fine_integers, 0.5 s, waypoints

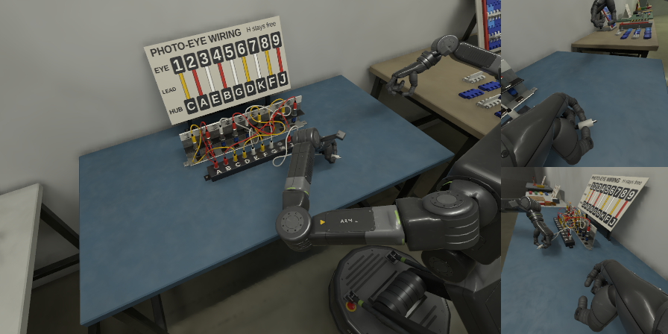R 434 -269 163, -27 38 -88, 82 58 0, 9, tips 17 30 106, 18 64 107, 6 44 74, -10 40 66, -21 39 60. L 431 68 41, -38 -27 -88, -57 82 0, 2, tips 18 -34 106, 19 -57 108, 7 -45 62, -10 -43 56, -22 -41 51. Base. Camera 31 711 785, 57 -37 -74, -59 -80 -6
43426,-26934,16312,-12411,-23876,-3064,929,1731,2953,10595,1763,6397,10748,631,4367,7393,-972,4032,6603,-2143,3886,5970,43066,6838,4062,8025,-25441,2042,198,1801,-3407,10602,1940,-5718,10764,668,-4492,6225,-987,-4307,5586,-2153,-4145,5132,0,0,0

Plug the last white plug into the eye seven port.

43409,-26948,16314,-12411,-23875,-3059,927,1694,2969,10575,1733,6300,10734,623,4399,7357,-977,4047,6599,-2124,3878,5970,47197,8034,6401,7389,-28202,1084,0,1917,-4220,10210,2034,-4906,10357,669,-4501,6227,-997,-4368,5547,-2113,-4144,5134,-11,-14,1
